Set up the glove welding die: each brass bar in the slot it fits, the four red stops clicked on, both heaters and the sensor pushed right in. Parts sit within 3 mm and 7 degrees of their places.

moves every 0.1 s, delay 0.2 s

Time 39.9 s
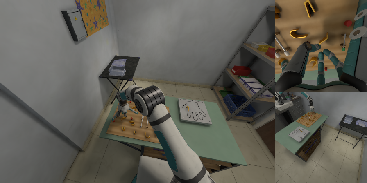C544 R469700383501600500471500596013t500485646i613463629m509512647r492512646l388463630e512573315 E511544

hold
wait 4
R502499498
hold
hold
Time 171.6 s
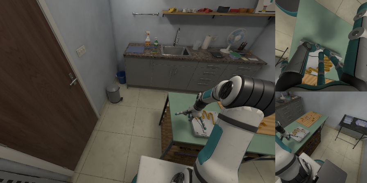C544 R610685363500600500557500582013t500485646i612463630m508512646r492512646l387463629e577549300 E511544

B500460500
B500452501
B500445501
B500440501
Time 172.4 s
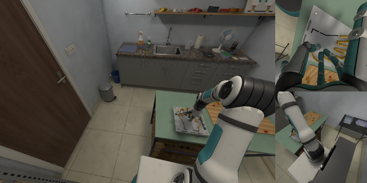C544 R609685363500600500557500582013t500485646i612463630m508512646r492512646l387463629e573549300 E511544

B500437501
B500441501
B500446501
B500452501
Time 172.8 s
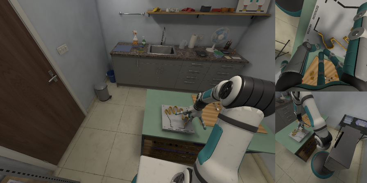C544 R609685363500600500557500582013t500485646i612463630m508512646r492512646l387463629e573549300 E511544

B500460500
B500469500
B500478500
B500488500
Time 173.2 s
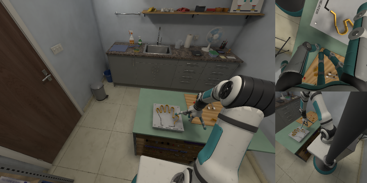C544 R609685363500600500557500582013t500485646i612463630m508512646r492512646l387463629e574550300 E511544

hold
hold
hold
hold
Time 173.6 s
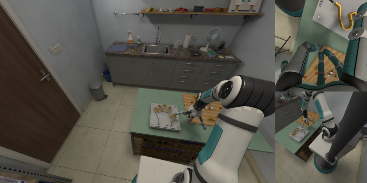C544 R609685363500600500557500582013t500485646i612463630m508512646r492512646l387463629e576549300 E511544

hold
B501498500
B503491501
B507480502
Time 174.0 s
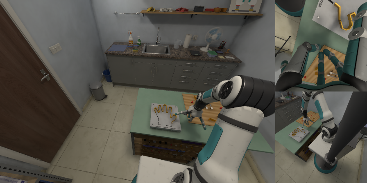C544 R609685363500600500557500582013t500485646i612463630m508512646r492512646l387463629e577549300 E511544

B512470503
B515460504
B518452504
B520446505
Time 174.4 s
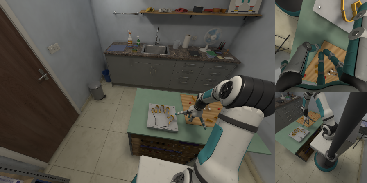C544 R610685363500600500557500582013t500485646i612463629m508512646r492512646l387463629e576549299 E511544

B522443505
B522441505
B522441505
B522442506
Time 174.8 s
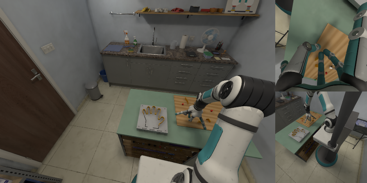C544 R610685363500600500557500582013t500485646i612463629m508512646r492512646l387463629e573550299 E511544

B521446505
B518452504
B515460504
B511470503
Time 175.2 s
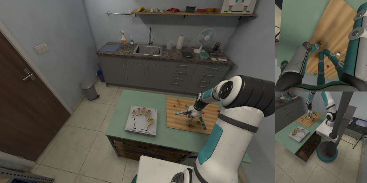C544 R609686363500600500557500582013t500485646i612463630m508512646r492512646l387463629e573549299 E511544

B507480502
B503490501
hold
hold
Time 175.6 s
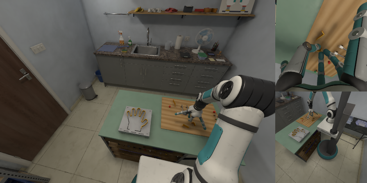C544 R609685363500600500557500582013t500485646i612463630m508512646r492512646l387463629e575549299 E511544

hold
hold
R502501499
R503503499
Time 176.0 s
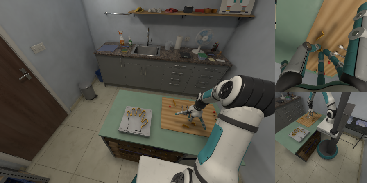C544 R609685363500600500557500582013t500485646i612463630m508512646r492512646l387463629e577549300 E511544

R504508499500499500500
R505515500
R505520499
R505522499500499500500
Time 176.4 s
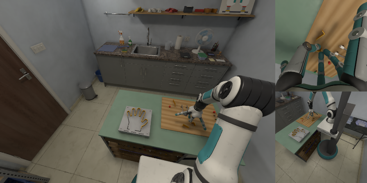C544 R611688363500600500556500583013t500485646i612463629m508512646r492512646l387463629e578551301 E511544

R503521499
R501519499
R500513499501500500500
R500507499
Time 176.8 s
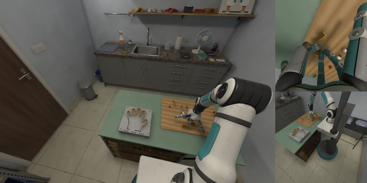C544 R612698363500600499555501583013t500485646i612463629m508512646r492512646l387463629e581556306 E511544

hold
R500500499
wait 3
R499500497
R498503496
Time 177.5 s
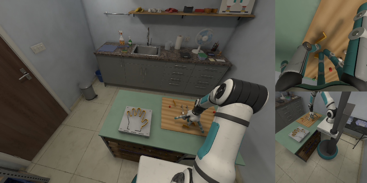C544 R612701363500600500555500583013t500485646i612463629m508512646r492512646l387463629e582558307 E511544

R496509495500501500500
R495515494
R497519496
R499519498
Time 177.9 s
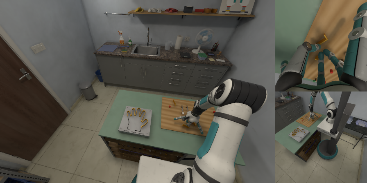C544 R611704361500600500556500583013t500485646i612463629m508512646r492512646l387463629e582559308 E511544

R500513499
R500507499t500501500m500499500r500499500
R501503499t500505500m498497500r502497500
hold
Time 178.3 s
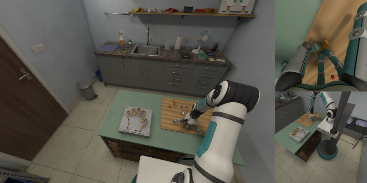C544 R610712361500600500556500583013t500485646i612463629m508512646r492512646l387463629e584563311 E511544

R500500499t500505500m497497500r503497500
Rt500505500m497496500r503496500
Rt500505500m497496500
Rt500501500m498497500r501499500
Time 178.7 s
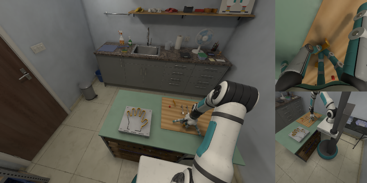C544 R611712361500600500556500583006t500490647i612463629m507509647r493509647l387463629e584564312 E511544

Rt500508495i499501501m495494495r505494495l502501502
Rt500515489i496502503m491488490r509488490l506502505
Rt500521484i493502506m488484486r512484486
Rt500520485i494502505l506502505
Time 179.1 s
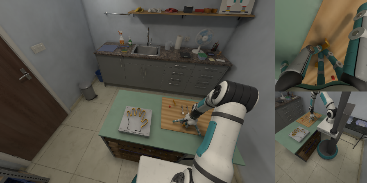C544 R611712361500600500556500583003t500492647i612464630m506508647r493508647l388463629e584564312 E511544

R500496499t500520486i494502505r512485488l506502505
R500492499i494502505l506502505
R500484499i494502504l506502504
R500474499i494502504l506502504
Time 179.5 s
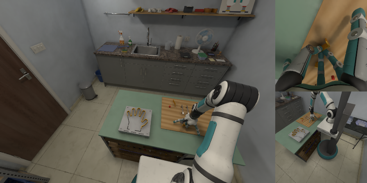C544 R611712361500600500556500583001t500493646i605466636m506507647r494507646l395466636e584564312 E511544

R495469498500496500500l506502504
R488470498500489500500i494502503l507502504
R479478497500481500500i494502503l507502504
R469489496500472500500
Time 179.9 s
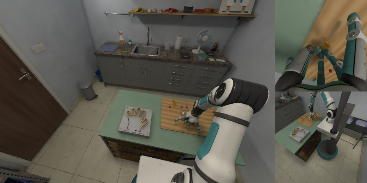C544 R609701360500600500552500585001t500493646i598468641m506507647r494507646l402468641e581557307 E511544

R463497495499466500500i494502503l505502503
R460499494499463500500
R458499494500462501500
R458499494500461501500
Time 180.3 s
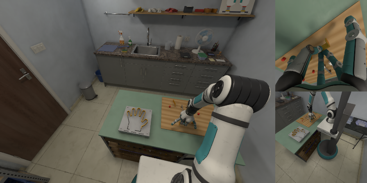C544 R595697359501600500510500600001t500493646i591470644m506507647r494507646l409470644e574551304 E511544

R458499494500461500500
R458499493500462500500
R458499493500462501500
R458499494500461501500
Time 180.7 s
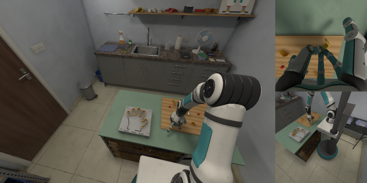C544 R576696356501600500451501587001t500493646i589471645m506507647r494507646l410471645e565548303 E511544

R459499494500461501500
R459499494500461501500
R459499494500462501500
R458499493500462501500
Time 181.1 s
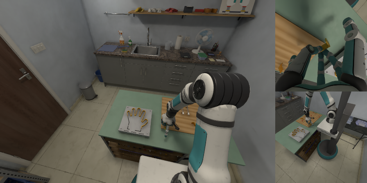C544 R557696354500600500410501544001t500493646i589471645m506507647r494507646l410471645e555546302 E511544

R458499493500461501500
R459499494500461500500
R459499494500462500500
R459499494500462501500
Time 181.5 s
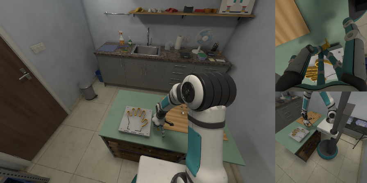C544 R538696352500600500401500486001t500493646i589471645m506507647r494507646l410471645e546546301 E511544

R459499494500462501500
R460499494500462501500
R462499494500464501500
R465499495500468501500
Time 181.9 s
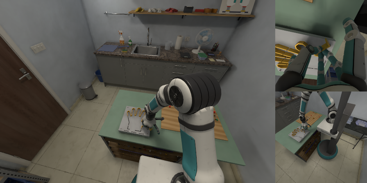C544 R520697349501600500426501433001t500493646i589471645m506507647r494507646l410471645e537546299 E511544

R471499495500473501500
R477499496500478501500
R482498497500483501500
R488498497500488500500
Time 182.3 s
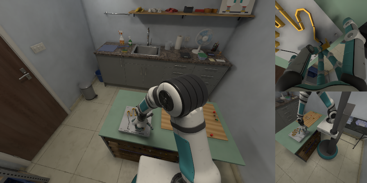C544 R505697347500600500465500406001t500493646i589471645m506507647r494507646l410471645e530547298 E511544

R493499498500493500500
R497499499500497501500
hold
hold
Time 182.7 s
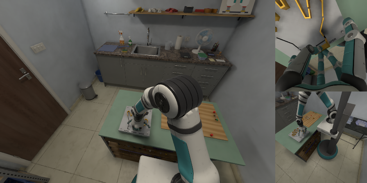C544 R500696347500600500480500402001t500493646i589471645m506507647r494507646l410471645e527548298 E511544

hold
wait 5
R499502499499500500500
R498505499498501500500
R499504499
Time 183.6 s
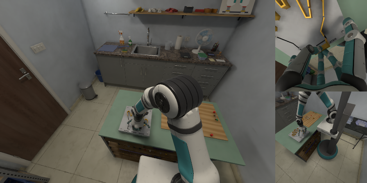C544 R500697347500600500480499402001t500493646i589471645m506507647r494507646l410471645e527548298 E511544

hold
hold
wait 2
R501500500
R501501500
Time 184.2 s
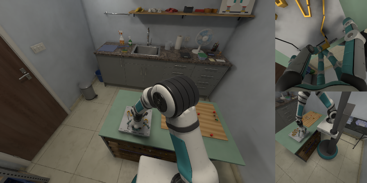C544 R499698347500600498479498402001t500493646i589471645m506507647r494507646l410471645e526550300 E511544

R501502499499499500500
R500503499
R500505499500500500500
R501505499
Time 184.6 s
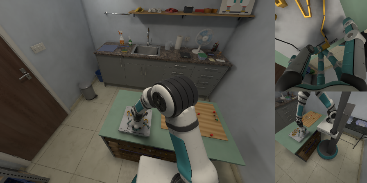C544 R499699347500600497480497402001t500493646i589471645m506507647r494507646l410471645e526550300 E511544

R501504499
R501504499
R501504498
R501504498
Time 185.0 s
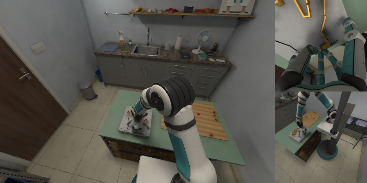C544 R499702347500600497480497402001t500493646i589471645m506507647r494507646l410471645e525552302 E511544

R501505499
R500505499
R500504499
hold
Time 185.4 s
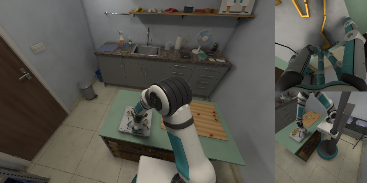C544 R499704347500600497480497402001t500493646i589471645m506507647r494507646l410471645e524553303 E511544

hold
hold
hold
hold
Rt500511494m494492495r506492495
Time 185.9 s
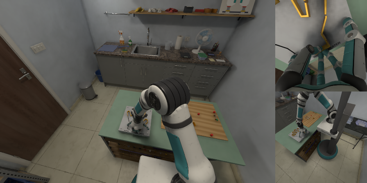C544 R499705347500600497480497402001t500493646i589471645m506507647r494507646l410471645e523554304 E511544

Rt500501500m500499500r500499500
Rt500499500m500501500r500501500
R501499499m500500499r500500499
Rt500500499m500500499r500500499
R501499499t500499499m500501499r500501499
R501494499t500497499m501502499r499502499
R501489499
R502484499500501500500i503499499r499501500l497499499
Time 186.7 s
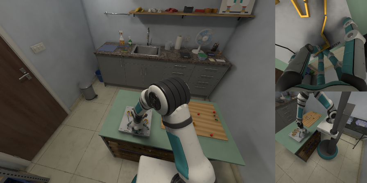C544 R499705347500600497480497402006t500490646i589471645m507509647r493509646l410471645e524554304 E511544

R504482499500503500500t500498501i512496493l487496492
R511487500500510500500i513496492l487496492
R519494502500518500500t500498501i516495489m500501501r500501501l488496492
R528498503500526500500i512496491l488496491
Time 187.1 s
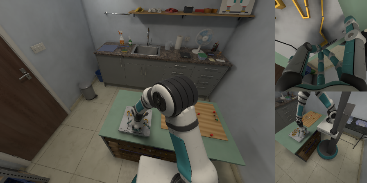C544 R500699347500600497476497403010t500487646i595469642m508511646r492511646l404469642e526550301 E511544

R535499503501533500500i509497493r500501500l490496492
R539500503501537500500i506498495
R540499503500538499500l496499496
R540499504500538499500i503499498
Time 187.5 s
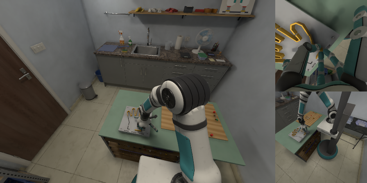C544 R514698349498600498437497422012t500486647i609464632m508512647r492512647l390464632e532548300 E511544

R540499504500538499500
R541499504500539500500
R541499503500539500500l498499498
R540500503500538499500
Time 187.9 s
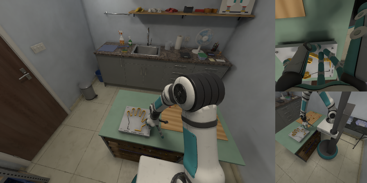C544 R531698351498600499404498471012t500486647i613463629m508512647r491512646l391465633e541547302 E511544

R540499504500538499500
R540499504500538499500l496499496
R540499504500538499500
R540499504500538499500
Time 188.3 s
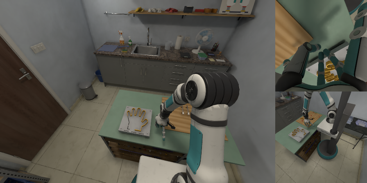C544 R549698353498600500405498531012t500486647i613463629m508512647r491512646l391465633e550547302 E511544

R540499503500538499500
R540500503500539499500
R540500504500539499500
R540499504500538500500
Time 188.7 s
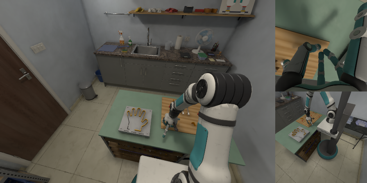C544 R566698355499600501438499579012t500486647i613463629m508512647r491512646l391465633e558548303 E511544

R540499504500538500500
R541499504500538499500
R540499504500538499500
R540499504500539500500
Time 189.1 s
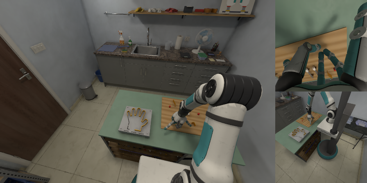C544 R584698358499600501494499600012t500486647i613463629m508512647r491512646l391465633e567550304 E511544

R540499504500539500500
R540499503499538500500
R540499503499538500500
R539499504500538499500
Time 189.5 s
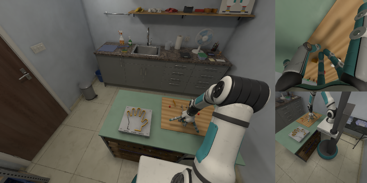C544 R602698360500600501551500586012t500486647i613463629m508512647r491512646l391465633e575553304 E511544

R538500504500537499500
R535499504500534500500
R531499503500530500500
R525499502500525499500
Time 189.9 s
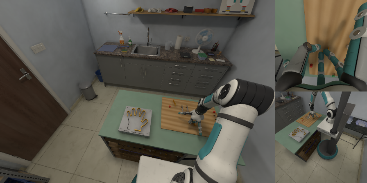C544 R619698362500600500590500544012t500486647i613463629m508512647r491512646l391465633e584557305 E511544

R520499501500520499500
R514502500500514500500
R509504500501509500500
R505505500
